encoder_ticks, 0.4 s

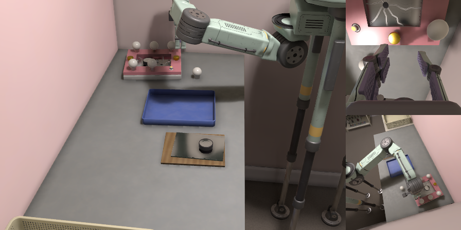R joints -24 108 83 104 -109 -93 -89, 638 -244 114, -1 0 -100, 12 -99 0, 52. Torso joints 581. Base. Camera 433 1373 860, 12 -81 -57, -99 -14 -2
1778,3274,2991,3227,804,995,1041,52,581,0,0,2048

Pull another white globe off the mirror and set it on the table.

1898,3273,3032,3061,824,985,1091,52,581,0,0,2048
